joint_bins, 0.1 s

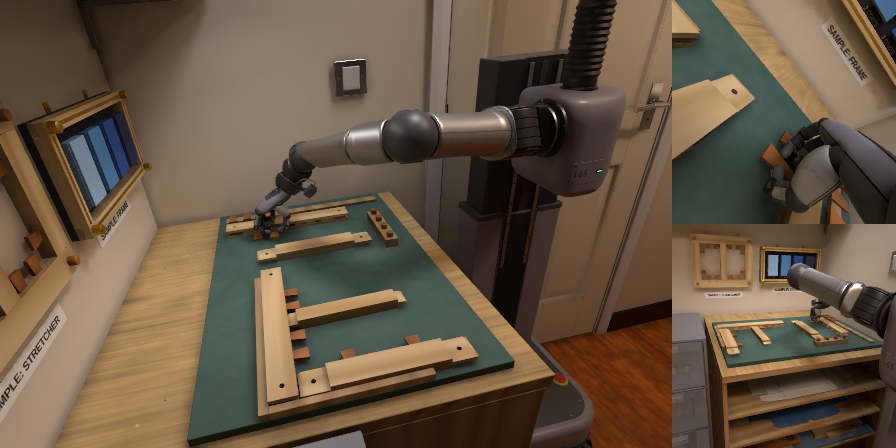R joints 116 61 -96 91 116 -60 -76, -52 -676 23, 2 0 -100, -1 -100 0, 5, tips 14 26 90, 15 50 91, 5 37 56, -8 35 50. Torso joints 718. Base. Camera 748 -654 449, -87 14 -46, 20 98 -8

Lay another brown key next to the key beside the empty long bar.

128 129 127 128 128 127 128 5 128 128 128 128 128 128 128 128 128 128 128 128 128 128 128 128
